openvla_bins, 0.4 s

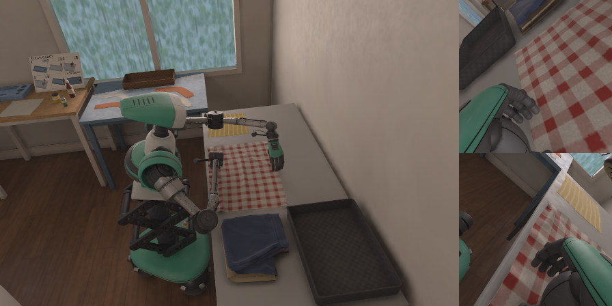R -80 107 1712, 7 78 63, -13 -61 78, 53, tips 15 13 124, 21 81 125, 4 81 125, -13 81 122, -27 84 110. L 242 70 1724, 7 78 62, -13 -61 78, 54, tips 15 -12 124, 21 -81 125, 4 -81 126, -13 -82 121, -28 -83 109. Base. Camera 1173, -6 -78 -62

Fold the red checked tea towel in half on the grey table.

128 135 132 128 130 129 142 128 128 128 128 128 128 128 128 128 128 128 128 128 128 128 129 136 130 128 131 131 144 128 128 128 128 128 128 128 128 128 128 128 128 128 128 128 128 128 128
